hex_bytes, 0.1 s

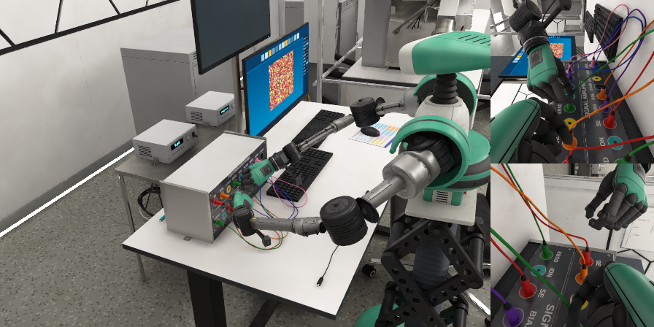R -64 886 1443, -75 56 34, -47 -9 -88, 0, tips 18 42 105, 19 53 106, 7 45 62, -10 43 56, -22 42 51. L -98 886 1284, -59 57 57, -50 29 -81, 8, tips 18 -30 106, 18 -64 108, 6 -43 74, -10 -40 66, -22 -39 60. Base. Camera 1031, -3 48 88, 100 6 0

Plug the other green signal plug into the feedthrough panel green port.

800800800800800800FFF800800800800800800800800800800800800800800800800800800800800800E95800800800800800800800800800800800800800800800800800800
